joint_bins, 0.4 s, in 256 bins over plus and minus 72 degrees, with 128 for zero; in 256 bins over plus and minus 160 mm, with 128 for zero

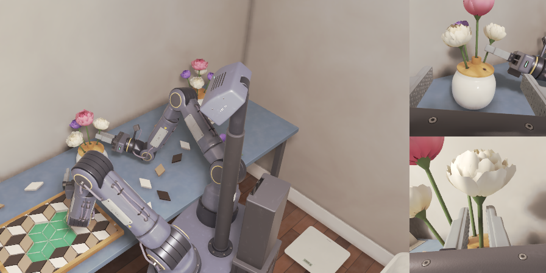R joints 12 57 0 100 143 77 12, 663 -169 166, 91 34 23, 40 -87 -28, 20. L joints -9 43 -21 116 118 74 16, 540 55 195, 61 -79 0, -79 -61 0, 110. Torso joints 507. Base. Camera -371 874 1322, 35 -70 -63, -87 -49 6

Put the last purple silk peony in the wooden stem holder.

133 118 123 147 122 139 127 47 128 128 128 128 128 128 128 255 128 128 128 128
